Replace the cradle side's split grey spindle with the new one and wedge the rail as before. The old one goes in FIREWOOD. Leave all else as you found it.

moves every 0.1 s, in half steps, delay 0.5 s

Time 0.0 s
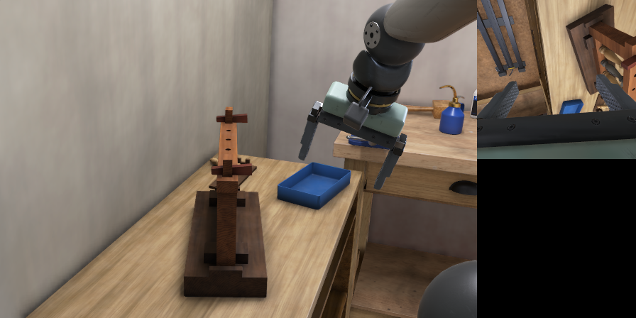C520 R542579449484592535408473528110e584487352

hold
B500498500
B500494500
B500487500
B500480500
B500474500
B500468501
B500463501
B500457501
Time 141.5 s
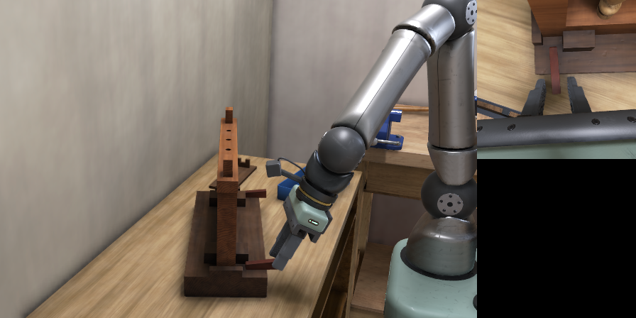C520 R521631467457590497493500600030e598525520

hold
hold
hold
hold
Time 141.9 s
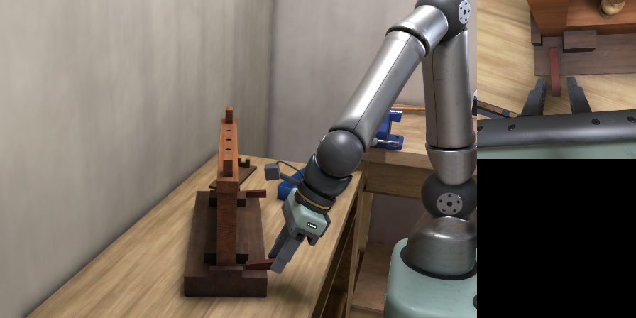C520 R521632467457590497493500600030e598526520

R504482502
R506460501
R511440500
R513426501500502500500
R513412499499504502500
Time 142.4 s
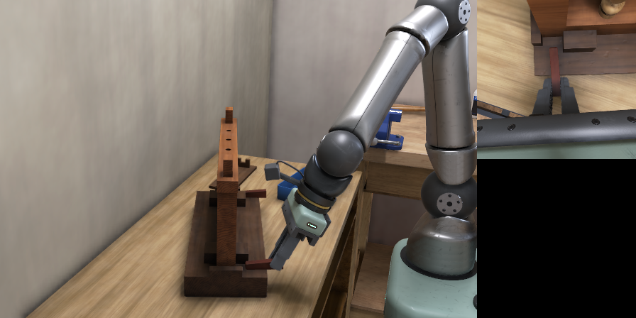C520 R521632467457590497493500600011e598526520

R510406498
R503404497500502500500
R496406498500504500500
R485412500
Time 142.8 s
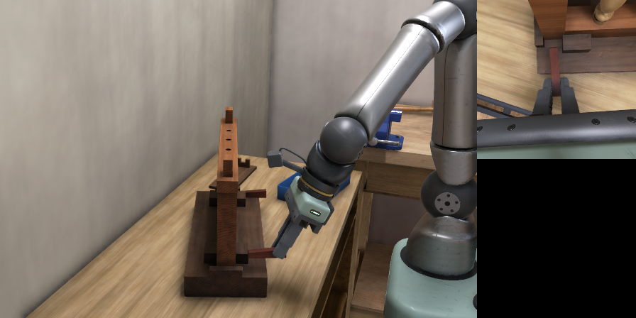C520 R523622468457590497494500600011e614524514

R476422500502502501500
R471450500500502500500
R472476499
R480492500
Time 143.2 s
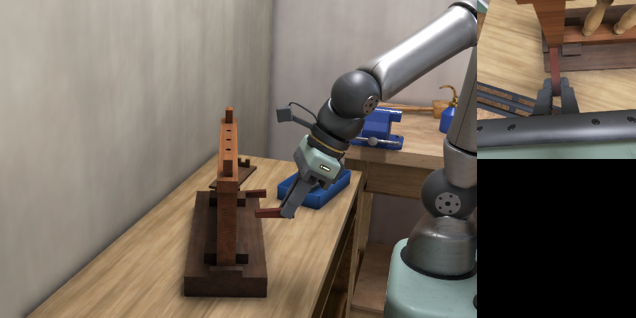C520 R524601467456590498496500600011e627525510

hold
hold
hold
R491500500
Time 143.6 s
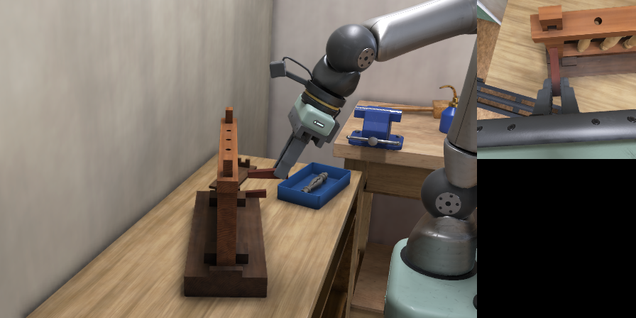C520 R519587467456590499498500600011e623524512

R480500500
R478502499501500498500
R481500498500500496500
R482496501501500494500
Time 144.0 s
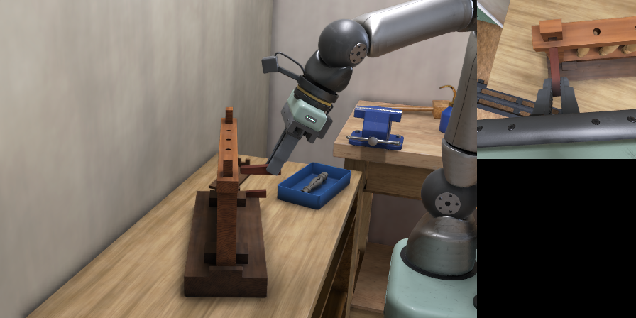C520 R517587467456590499498500600011e622524512

R485494500500500491500
R489492500499502482500
R491490500501500474500
R495494502501500483500
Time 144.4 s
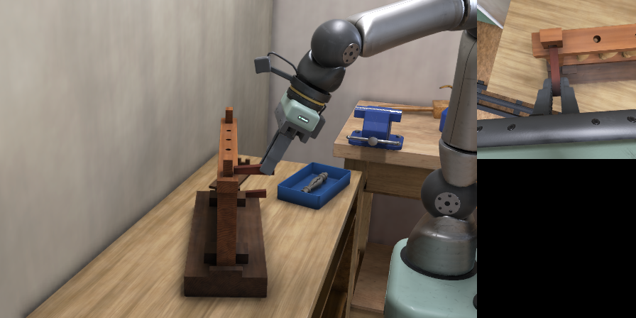C520 R514587467457590499497500600011e615524515

R496500500500500500500
R498512499499500528500
R498520499499500548500
R499514502501502538500
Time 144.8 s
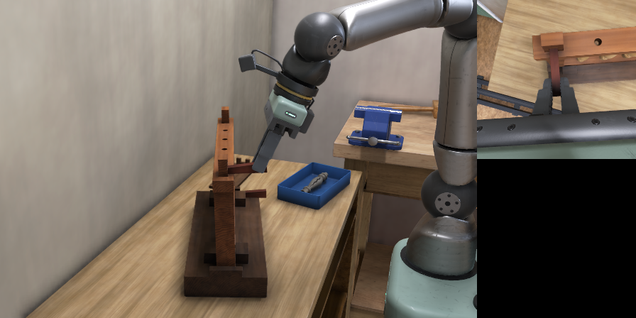C520 R511585467467594499498500600011e602525520

R497504501500500509500
R496492500501500474500
R496482500501500452500
R495486502501500463500
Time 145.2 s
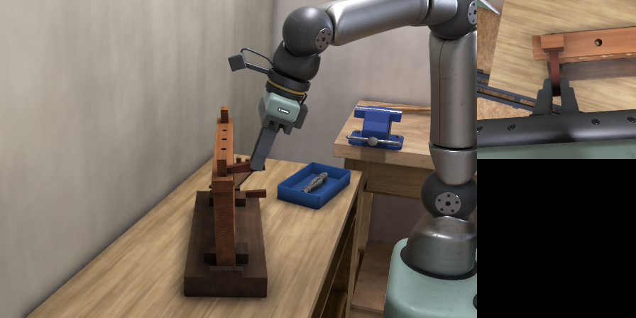C520 R511586467459591498498501600011e613524515

R496498500499500493500
R497512501499500526500
R497518501499500548500
R497514501499500537500
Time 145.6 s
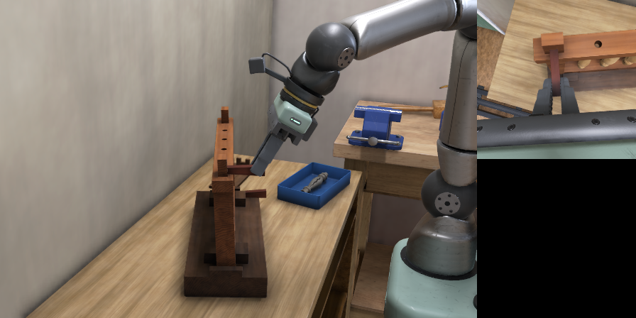C520 R511586467462592500498500600011e604525519

R497504501500500509500
R497496501501500487500
R497492501502500477500
R497494501501500483500
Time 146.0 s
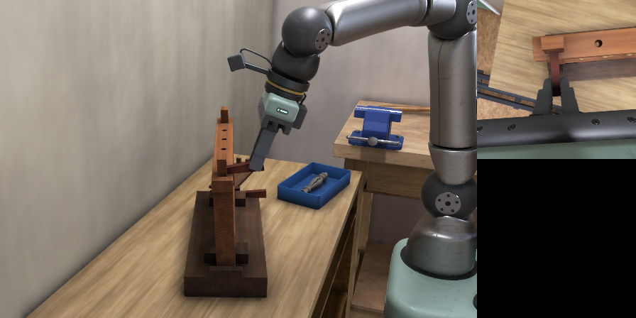C520 R510586467459591499498500600011e613524515

hold
hold
R504502502499500502500
R508504501499502506500
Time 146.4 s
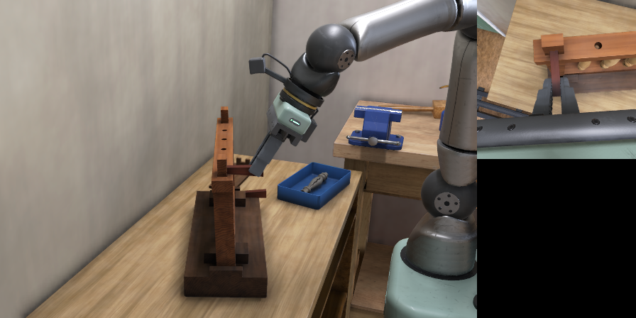C520 R510587467456590499498500600011e610524517

R513504501501502507500
R510504502500500504500
hold
R502502501500502500519
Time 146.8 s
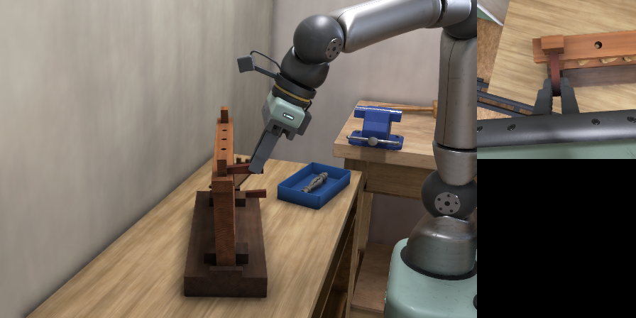C520 R510586467460592499497500600011e609524517

hold
hold
hold
R503496499
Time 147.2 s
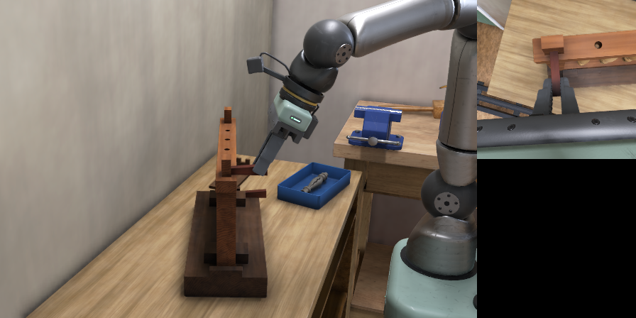C520 R512587467456590498497501600011e615524514

R511480500
R517464505
R513454525
R503456554
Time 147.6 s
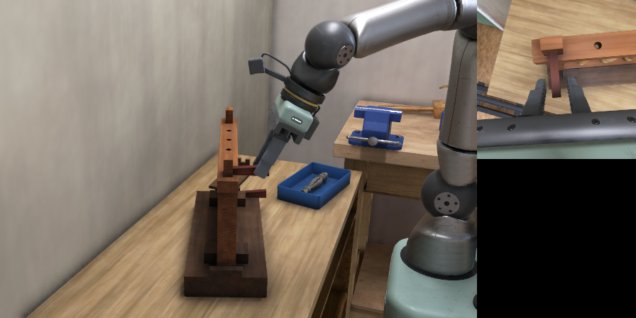C520 R512587467456590499498501600030e615524514

R494482578
R490514592501498498500
R490536596
R493546595
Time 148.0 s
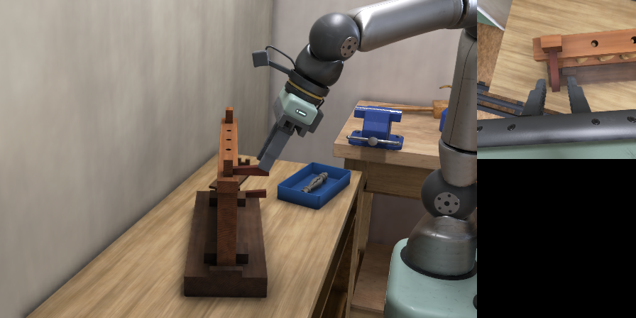C520 R515582468456590499498500600030e621524512

R495552592
R498554589
R501558588
R501560586501500498500
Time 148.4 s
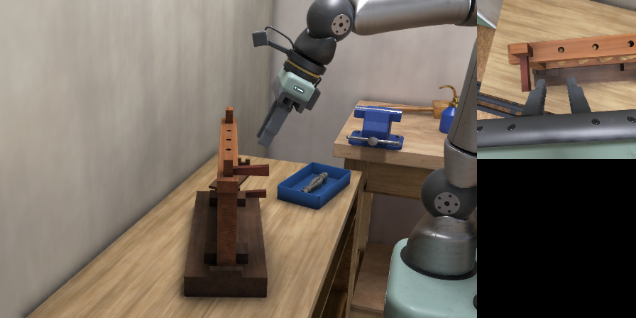C520 R513580486456590498497500600030e626525511

R504562585
R509564583
R512566582
R515566581
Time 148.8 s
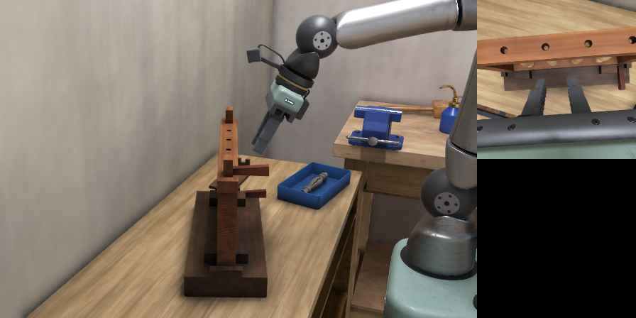C520 R512592506456590498497500600030e627525512

R518568578501500498500
R523566571
R522556560
R518540543
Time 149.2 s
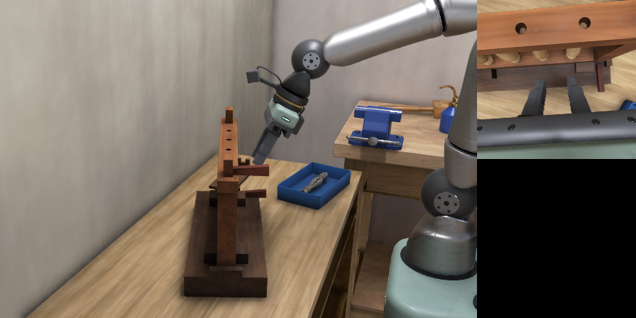C520 R514606524457590498497500600030e623524515

R509522524
hold
hold
hold
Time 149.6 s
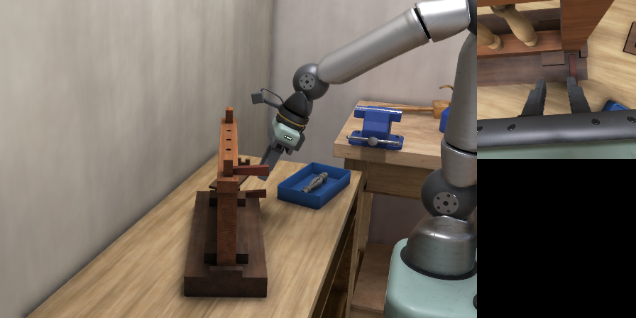C520 R518620541458591498497500600030e618524520

R496512500
R490522498
R487526499
R489524500
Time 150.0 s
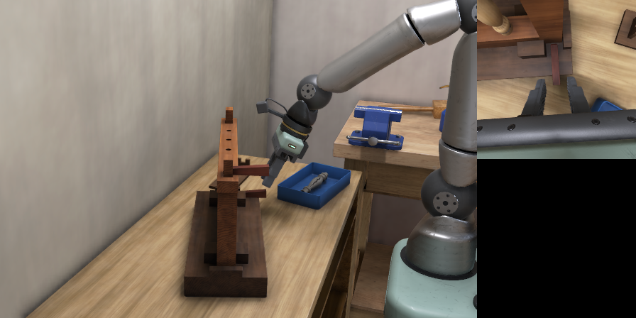C520 R520624545458591499497500600030e617524520

R489522500
R492518499
R496510500
hold
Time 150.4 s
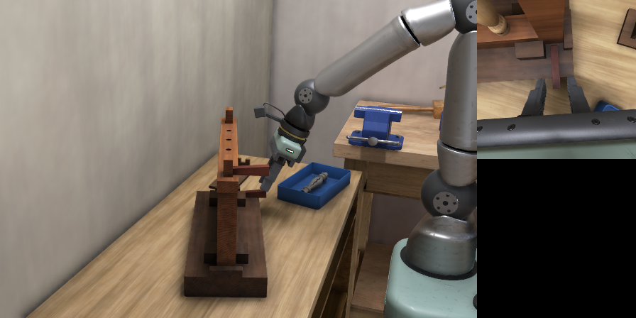C520 R518628545458591499497500600030e613524522

hold
R500500500500500500470
hold
hold
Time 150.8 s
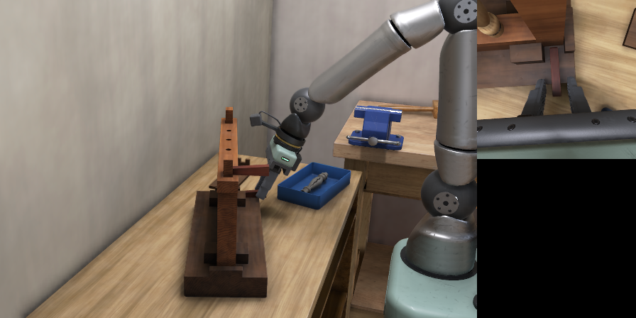C520 R516632545458591499497500600030e610524524

hold
hold
hold
R503482499
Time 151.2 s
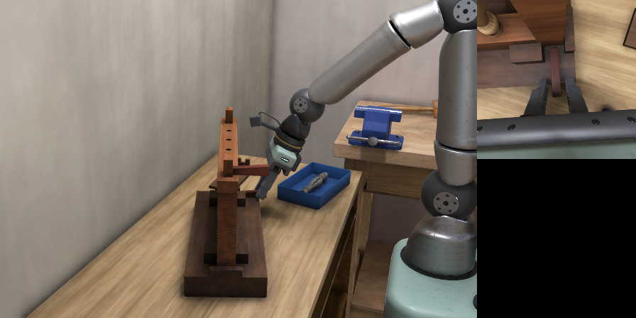C520 R516632545458591499497500600011e610524524

R507462499
R517442501
R524428500
R521414498e556504461
R513408499
R504404500
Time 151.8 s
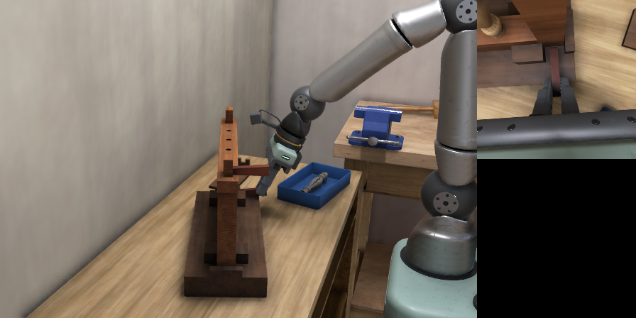C520 R517628545458591499497500600011e613524523

R496404498
R492410499
R487420499
R478446499499502502500
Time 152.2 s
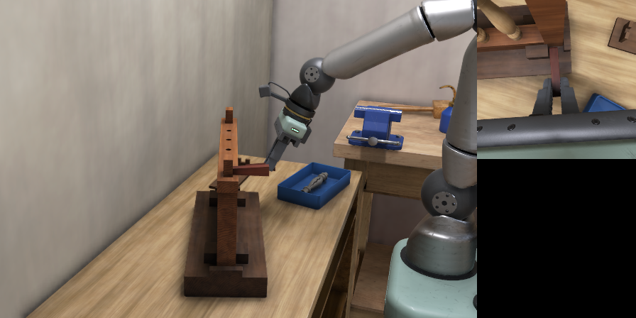C520 R521610545458591499497500600011e625524515

R474474499
R482492501500500500500
R494498499
hold
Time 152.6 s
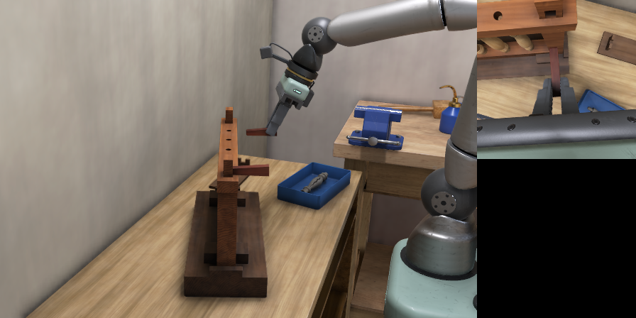C520 R520590544458591499497500600011e628525513

hold
R491502500
R482502501499500502500
R478502501500500500500
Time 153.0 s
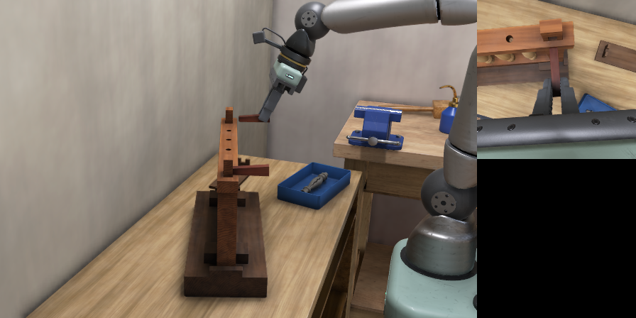C520 R516586544458591499498500600011e626524514

R480498500502500496500
R482496501501500494500
R485494500500500491500
R488492501499500482500
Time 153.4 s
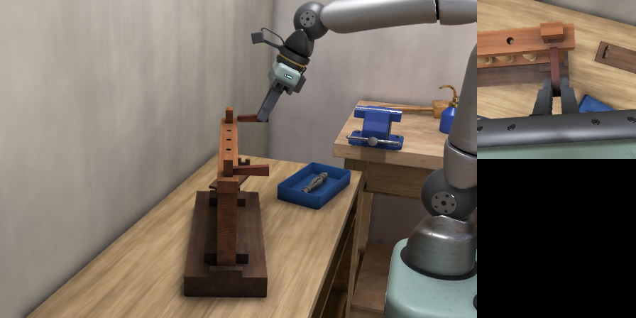C520 R514587544457590499498500600011e624524515

R494490499500500476500
R496494500501500483500
R497500501501500498500
R498512499499500528500
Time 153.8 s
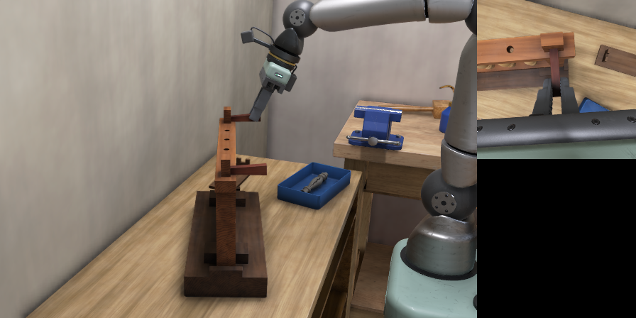C520 R511586544462592499498500600011e619524518

R498520499499500548500
R500514500501500538500
R497502501500500509500
R496490500501500474500
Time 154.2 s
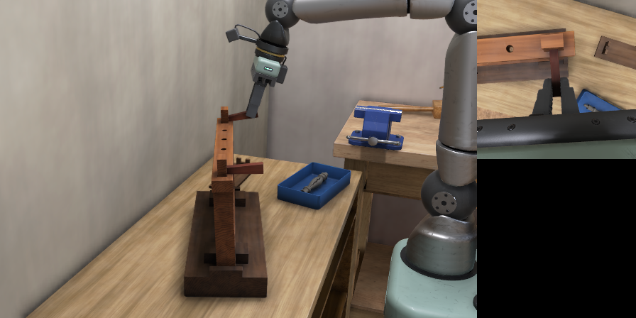C520 R510585544473596499497500600011e613524522

R497482501501500452500
R497486501500500465500
R497498501499500493500
R498510499499500526500
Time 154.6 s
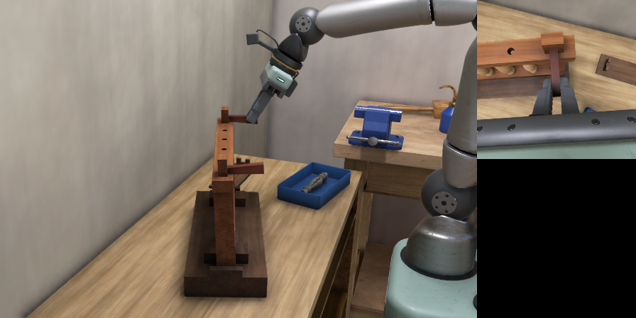C520 R510587544452588499497500600011e623524516

R498518499501500548500
R498514499502502536500
R497504501
R497496501499500488500
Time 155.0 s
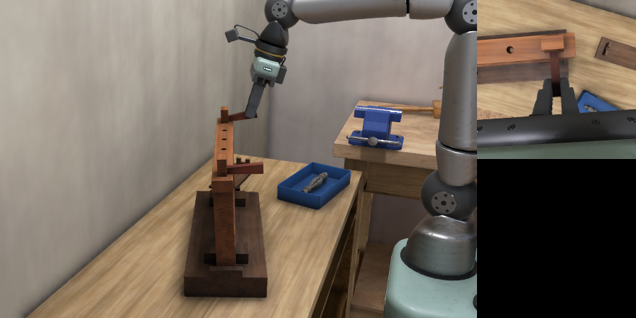C520 R509585544472596499497501600011e613524522

R499490502500500476500
R497492501499500482500
R497496501501500494500
hold
